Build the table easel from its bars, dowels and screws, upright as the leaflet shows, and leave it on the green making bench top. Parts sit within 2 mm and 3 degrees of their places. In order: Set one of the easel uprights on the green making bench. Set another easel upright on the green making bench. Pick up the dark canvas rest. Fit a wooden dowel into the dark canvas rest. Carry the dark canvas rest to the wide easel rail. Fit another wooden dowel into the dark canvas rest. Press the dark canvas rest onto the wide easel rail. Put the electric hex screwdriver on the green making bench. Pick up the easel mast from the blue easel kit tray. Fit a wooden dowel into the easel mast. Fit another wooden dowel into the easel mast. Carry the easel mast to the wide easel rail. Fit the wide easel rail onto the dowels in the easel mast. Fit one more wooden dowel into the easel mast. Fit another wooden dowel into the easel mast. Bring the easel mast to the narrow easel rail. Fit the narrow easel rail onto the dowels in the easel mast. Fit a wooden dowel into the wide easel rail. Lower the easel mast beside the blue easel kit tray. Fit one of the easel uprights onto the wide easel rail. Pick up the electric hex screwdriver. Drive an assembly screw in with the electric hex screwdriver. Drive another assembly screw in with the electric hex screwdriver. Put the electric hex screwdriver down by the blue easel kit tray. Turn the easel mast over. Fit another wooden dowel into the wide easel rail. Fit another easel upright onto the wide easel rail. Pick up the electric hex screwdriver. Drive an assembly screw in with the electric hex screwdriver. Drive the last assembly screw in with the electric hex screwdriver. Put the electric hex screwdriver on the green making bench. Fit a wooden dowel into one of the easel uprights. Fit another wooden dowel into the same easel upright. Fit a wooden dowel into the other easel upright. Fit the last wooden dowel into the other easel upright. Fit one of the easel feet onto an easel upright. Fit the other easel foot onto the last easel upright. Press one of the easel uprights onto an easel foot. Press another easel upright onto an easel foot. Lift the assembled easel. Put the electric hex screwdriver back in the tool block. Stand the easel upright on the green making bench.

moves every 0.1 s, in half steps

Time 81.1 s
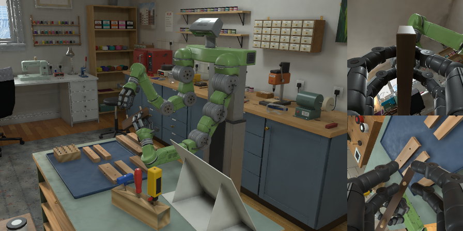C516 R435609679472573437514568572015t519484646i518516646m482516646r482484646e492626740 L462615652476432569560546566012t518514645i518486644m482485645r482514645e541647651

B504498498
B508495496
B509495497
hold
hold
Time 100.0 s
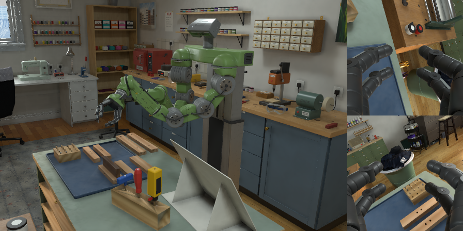C516 R423600688402510484488532594060t519462647i518538647m482538646r482462646e512647746 L424607604464555425427434486035t519526646i518474647m482474646r482526646e506620662

B498506497
R504498500 B496513495
B494521492
B491529488
B489535485
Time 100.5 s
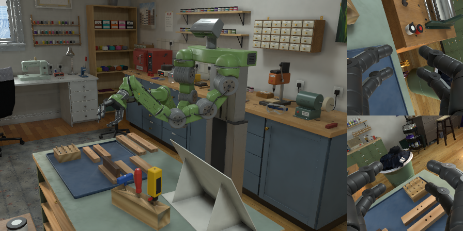C516 R428600686401510487491533594060t519462647i518538647m482538646r482462646e519647742 L427607602462555426426434488035t519526646i518474647m482474646r482526646e511620657

B488541483
B487547481
B485552479
B483557477
B482561475
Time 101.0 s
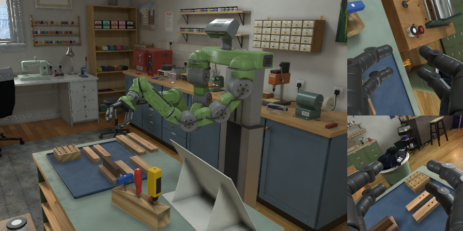C516 R446600678401510494498533595060t519462647i518538647m482538646r482462646e541647727 L438607595457555429425434494035t519526646i518474647m482474646r482526646e527620644

B481564473
B481567473
B480569472
B480570471
B480570471
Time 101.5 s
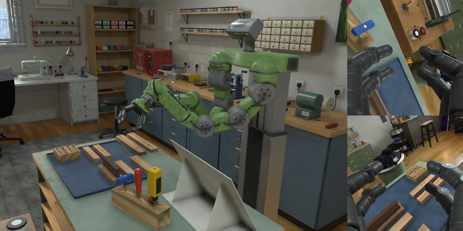C516 R470600665401510504507532594060t519462647i518538647m482538646r482462646e569647704 L454607583450555434425434501035t519526646i518474647m482474646r482526646e546619623

B480570472
B480569472
B481567472
B482564474
B483561475
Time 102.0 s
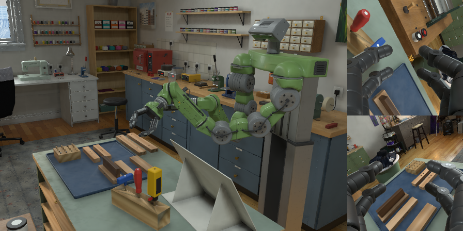C516 R492600649402510514517532593060t519462647i518538647m482538646r482462646e594647678 L468607569443555439426433509035t519526646i518474647m482474646r482526646e563619600

B484556477
B485551479
B486546481
B488540483
B490534486
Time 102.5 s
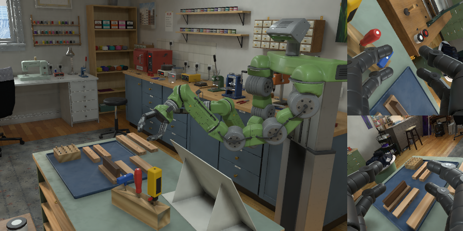C516 R507600636403510522524532592060t519462647i518538647m482538646r482462646e611647657 L477607558439555444427433514035t519526646i518474647m482474646r482526646e574619581

B492527489
B494520492
B496512495
R501500506498500501500 B498506498
B499504498
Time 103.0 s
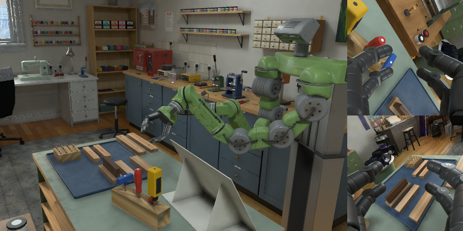C516 R512600631404510525527533591060t519462647i518538647m482538646r482462646e617647650 L480607554437555445427433516035t519526646i518474647m482474646r482526646e578619575

B498508497
B495515494
B493522492
B492529489
B490536487
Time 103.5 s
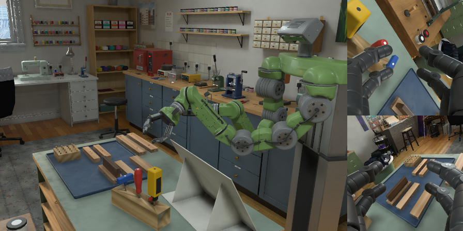C516 R517600627404510527529533590060t519462647i518538647m482538646r482462646e622647642 L482607550436555447428434518035t519526646i518474647m482474646r482526646e582620568

B488542485
B487547483
B486551480
B485556479
B483560478
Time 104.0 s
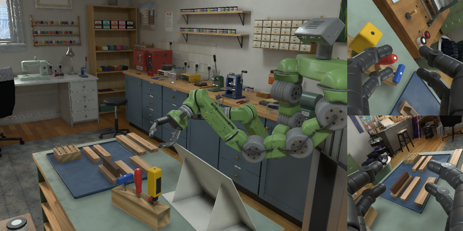C516 R529600612406510533535533588060t519462647i518538647m482538646r482462646e636647620 L490607538432555451429434523035t519526646i518474647m482474646r482526646e590620549

B483563476
B482566475
B481569475
B481571474
B481571473
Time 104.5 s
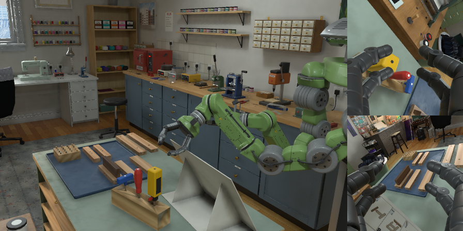C516 R545600589410510542543533584060t519462647i518538647m482538646r482462646e651647588 L499607519428555458431434530035t519526646i518474647m482474646r482526646e599620521

B481571473
B481570474
B481569475
B482567475
B483565476
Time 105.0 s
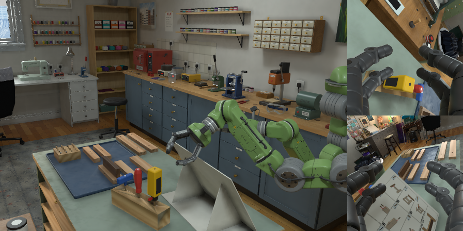C516 R559600565414510550550533580060t519462647i518538647m482538646r482462646e664647553 L506607499424555465435433536035t519526646i518474647m482474646r482526646e606619492

B483561477
B484558478
B485553480
B487548482
B488543484
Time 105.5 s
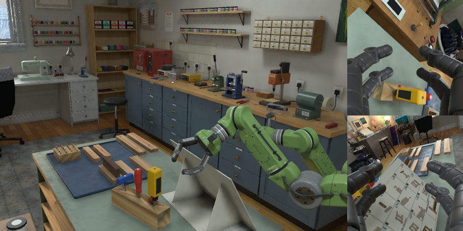C516 R568600543418510557557533576060t519462647i518538647m482538646r482462646e673647524 L510607482422555471438433541035t519526646i518474647m482474646r482526646e610619468

B490538486
B491531488
B493524491
B494518493
B497511496
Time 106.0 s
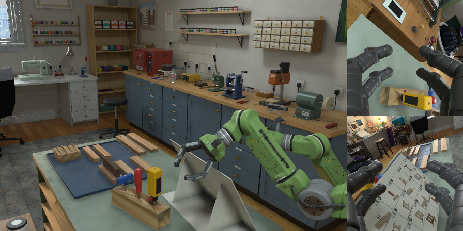C516 R572600532421510560560533573060t519462647i518538647m482538646r482462646e676647509 L512607474421555474439433543035t519526646i518474647m482474646r482526646e611619455

B499505498
B502504499
B505508496
B508515493
B512522491
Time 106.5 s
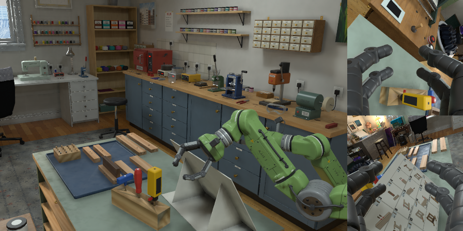C516 R571600532422510561561533572060t519462647i518538647m482538646r482462646e674647505 L510606474420555475440434545035t519526646i518474647m482474646r482526646e608619452

B516528489
B519533486
B522539483
B525543481
B527547479
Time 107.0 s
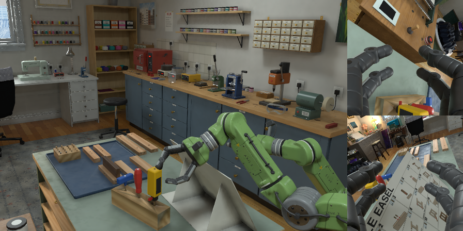C516 R561600522425510565565533569060t519462647i518538647m482538646r482462646e662647490 L496607468419555480443434548035t519526646i518474647m482474646r482526646e593619441

B529551478
B532556477
B534559475
L498500496 B535561474
B536562473
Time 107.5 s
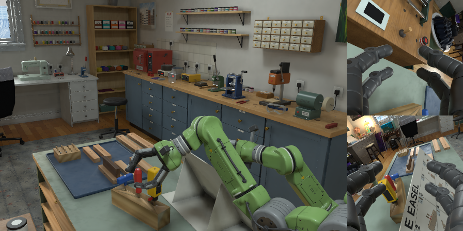C516 R543600509431510572570533563060t519462647i518538647m482538646r482462646e641647469 L474607461418555487447434553035t519526646i518474647m482474646r482526646e568619426

B537563473
B538563472
B537563472
B537562473
B536561474
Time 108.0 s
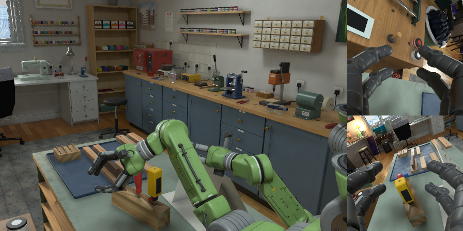C516 R521600497439510578577533555060t519462647i518538647m482538646r482462646e615647447 L448607456417555495453434558035t519526646i518474647m482474646r482526646e538619411

B534559475
B532557476
B531553477
B529549478
B526545480
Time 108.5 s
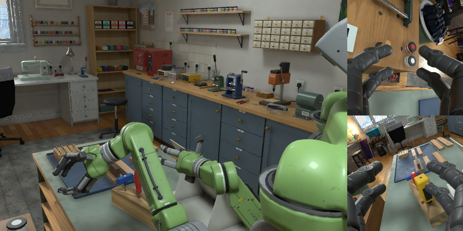C516 R501600487446510584581533548060t519462647i518538647m482538646r482462646e590647430 L424607453417555503458433562035t519526646i518474647m482474646r482526646e511619401

B523540483
B520535485
B516529487
B513524490
B510517493
